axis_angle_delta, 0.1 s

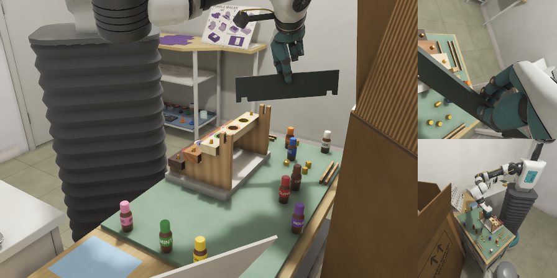R 416 -381 278, 26 -6 -96, 17 99 -2, 1, tips 15 38 124, 24 55 126, 6 55 125, -10 42 56, -22 42 51. Base. Camera 49 -1150 513, 20 88 -43, 97 -22 0

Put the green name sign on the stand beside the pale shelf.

position: -1.6 0.2 -0.1; rotation: 0.01 0.03 1.00 10.2; gripper: 0.0; thumb: 0.1 1.2 -0.4; index: -0.1 -0.6 -0.2; middle: 0.0 -0.6 -0.3; ring: 0.0 0.0 0.0; little: 0.0 0.0 0.0
base: 0.0 0.0 0.0
